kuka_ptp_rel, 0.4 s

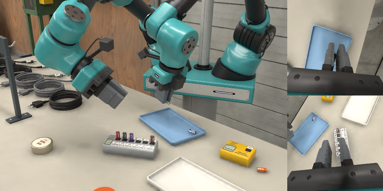R joints -6 57 53 33 75 -100, 770 -72 138, -9 78 -62, 99 11 0, 20. L joints -25 46 96 -1 49 -93, 584 -13 76, -18 -25 -95, -86 51 2, 9. Camera 1389 225 435, -86 -32 -39, -35 94 -1

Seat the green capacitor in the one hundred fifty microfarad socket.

L: PTP_REL {A1 3.09, A2 1.76, A3 -7.08, A4 8.74, A5 -1.58, A6 32.37}
L: GRIP(0.0)
